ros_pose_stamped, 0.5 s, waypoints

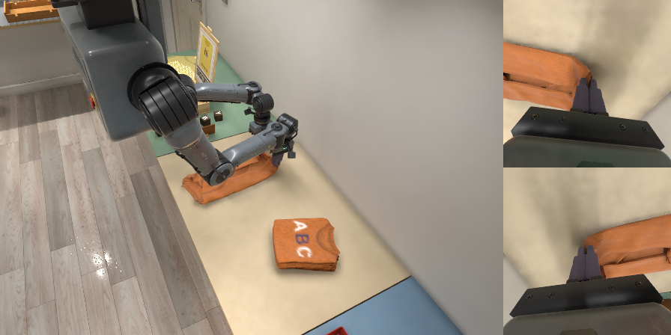R 509 -80 866, -6 9 -99, -100 1 6, 4. L 506 40 866, -5 -9 -99, 100 0 -5, 5. Base. Camera -150 -871 1861, 40 58 -71, 85 -52 5
right_pose: {position: {x: 0.5093, y: -0.0797, z: 0.8661}, orientation: {x: -0.703, y: 0.709, z: 0.051, w: 0.011}}
right_gripper: {position: 0.0036}
left_pose: {position: {x: 0.5056, y: 0.0396, z: 0.8664}, orientation: {x: 0.706, y: 0.706, z: -0.050, w: 0.012}}
left_gripper: {position: 0.0053}
base: {forward: 0.0000, left: 0.0000, turn_left: 0.000}

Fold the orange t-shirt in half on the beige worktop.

right_pose: {position: {x: 0.4732, y: -0.0811, z: 0.8961}, orientation: {x: -0.705, y: 0.705, z: -0.016, w: 0.074}}
right_gripper: {position: 0.0000}
left_pose: {position: {x: 0.4695, y: 0.0383, z: 0.8964}, orientation: {x: 0.707, y: 0.702, z: 0.012, w: 0.079}}
left_gripper: {position: 0.0071}
base: {forward: 0.0000, left: -0.0005, turn_left: 0.000}
